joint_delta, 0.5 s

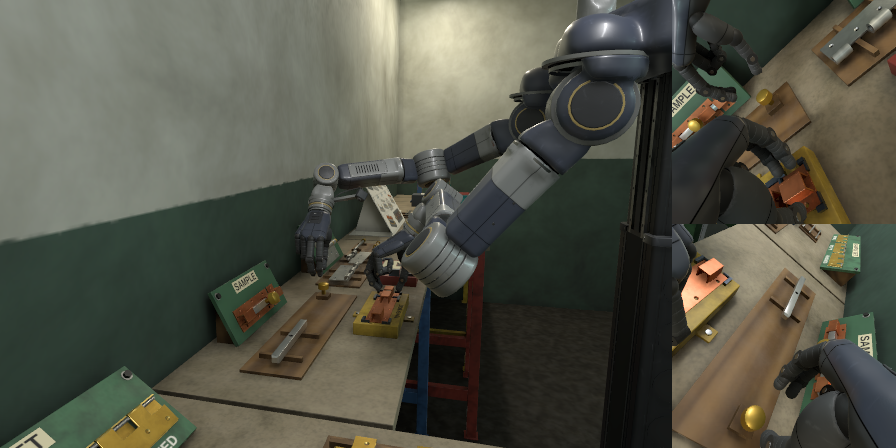R joints 26 69 -80 52 103 -71 -72, 570 -90 903, -1 0 -100, 0 100 0, 40, tips 15 20 124, 23 75 126, 6 74 125, -10 40 66, -21 39 60. L joints -5 42 -77 91 3 -97 79, 402 -90 872, 1 5 -100, -100 2 -1, 32, tips 15 -23 124, 24 -70 125, 6 -70 125, -10 -41 61, -22 -39 56. Torso joints 623. Base. Camera 258 921 1192, 26 -95 -17, -97 -26 -1

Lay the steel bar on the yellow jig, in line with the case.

R499500500498500501499501t500499501i500500500m500501500r500500500l500500500 L636517489594536486422502t500501500i499499500m500500500r500500504l501500503 B500500500
